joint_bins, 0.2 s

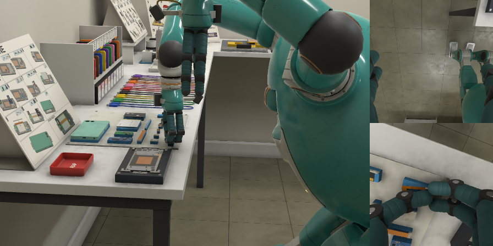R joints 130 56 -101 122 -84 67 158, 412 -79 775, -1 0 -100, -38 93 0, 0, tips 0 -8 129, 12 5 130, -12 4 130. L joints 133 117 -63 122 -55 115 -47, 321 382 1038, 0 0 -100, 0 -100 0, 126, tips 0 75 145, 12 -74 147, -12 -74 147. Torso joints 337. Base. Camera 250 1468 1251, 8 -96 -26, -100 -9 2

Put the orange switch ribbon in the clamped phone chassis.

131 127 131 127 132 131 128 1 128 128 128 128 128 128 128 128 128 128 128 128 128 128 128 128 255 128 128 128 128 128 128 128 128 128 128 128 128 128
